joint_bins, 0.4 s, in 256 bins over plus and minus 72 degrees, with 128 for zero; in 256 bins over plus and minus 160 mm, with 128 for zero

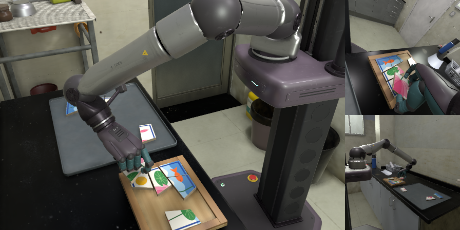R joints -36 75 -48 71 -106 -94 27, 517 171 57, -7 -1 -100, -64 77 3, 31, tips 15 15 111, 15 78 111, 6 45 62, -10 43 56, -22 42 51. Torso joints 681. Base. Camera 577 775 623, -22 -80 -56, -96 27 -1

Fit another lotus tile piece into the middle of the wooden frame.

111 134 132 113 103 118 94 41 128 128 128 128 128 128 128 128 128 128 128 128 128 128 128 128 128 128 128
